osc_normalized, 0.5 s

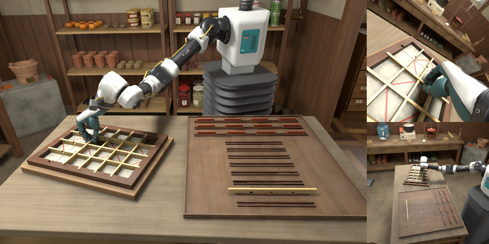R 393 -722 44, 6 -1 -100, -40 -92 -2, 0, tips 16 40 124, 21 57 125, 4 55 123, -9 38 59, -21 38 55. Base. Camera 1192 -557 531, -85 17 -50, 22 98 -3

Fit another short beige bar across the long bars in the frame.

[-0.002, 0.002, -0.018, 0.000, 0.000, 0.000, 1.00, -0.007, -0.161, 0.048, 0.003, 0.080, 0.021, -0.003, 0.081, 0.025, 0.000, 0.000, 0.000, 0.000, 0.000, 0.000, 0.000, 0.000, 0.000]
